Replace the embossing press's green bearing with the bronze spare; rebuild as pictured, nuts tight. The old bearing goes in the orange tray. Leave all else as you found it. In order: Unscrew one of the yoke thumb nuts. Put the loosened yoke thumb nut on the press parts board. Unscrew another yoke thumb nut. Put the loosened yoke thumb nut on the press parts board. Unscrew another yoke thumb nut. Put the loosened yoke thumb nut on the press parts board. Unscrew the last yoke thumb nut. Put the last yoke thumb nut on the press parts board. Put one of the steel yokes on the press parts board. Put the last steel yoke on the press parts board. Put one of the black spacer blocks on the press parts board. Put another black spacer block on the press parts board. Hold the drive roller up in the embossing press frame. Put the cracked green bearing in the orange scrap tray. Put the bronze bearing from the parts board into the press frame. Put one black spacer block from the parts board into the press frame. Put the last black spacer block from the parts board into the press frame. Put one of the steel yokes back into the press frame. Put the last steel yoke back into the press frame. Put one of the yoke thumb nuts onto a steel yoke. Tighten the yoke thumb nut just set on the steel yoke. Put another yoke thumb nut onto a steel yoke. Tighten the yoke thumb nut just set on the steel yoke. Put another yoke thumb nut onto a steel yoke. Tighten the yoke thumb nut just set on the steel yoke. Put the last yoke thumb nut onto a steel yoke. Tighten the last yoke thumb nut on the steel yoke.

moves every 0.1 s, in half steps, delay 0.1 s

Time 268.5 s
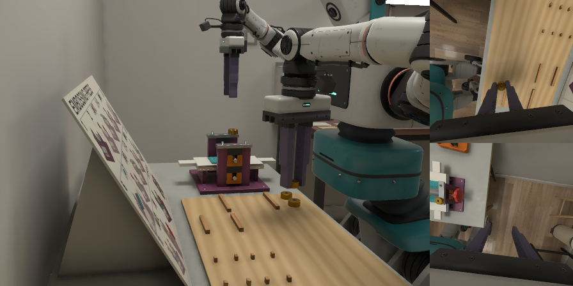C512 R512533584500600500480500598060e551491642 L539562457500600500417500444023e574495388

L457446570500418500500e443436563
L457446570502418501500e452440566
L457448572502418501500e460444569
L454458575500416500500e462446576
L452470579500414500500
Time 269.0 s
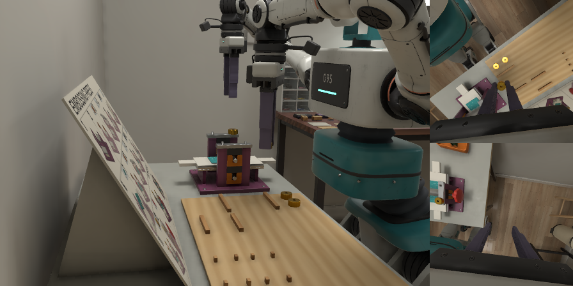C512 R512533584500600500480500598060e551491642 L527547477501600500481500402023e560478407

L449484582501416503500
L449496582501416503500
L448500584501416503500
L448502584499418502500
L448502584499418502500
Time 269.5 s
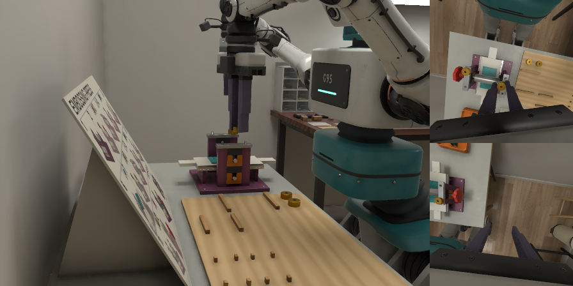C512 R512533584500600500480500598060e551491642 L513544500501600500559499419023e549468432

L448502584501418503500
L450500578501422503500
L456502567501432503500
L469512547501452503500
L483520526502474501500e495506532
